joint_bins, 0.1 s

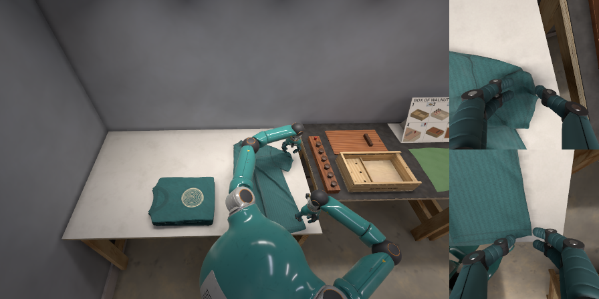R joints 107 30 -69 111 -94 94 -44, 367 51 76, 2 2 -100, 84 -54 0, 28, tips 0 -23 146, 12 22 147, -12 22 147. L joints 93 69 -63 64 -98 84 -37, 645 424 73, 14 10 -98, 59 -80 1, 34, tips 0 26 146, 12 -25 147, -12 -24 146. Torso joints 403. Base. Camera -247 -117 1201, 37 53 -76, 82 -58 -1

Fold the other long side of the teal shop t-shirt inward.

127 127 127 125 129 128 124 57 128 128 128 128 128 128 128 128 128 128 125 127 121 129 128 125 68 128 128 128 128 128 128 128 128 128 128 128 128 128
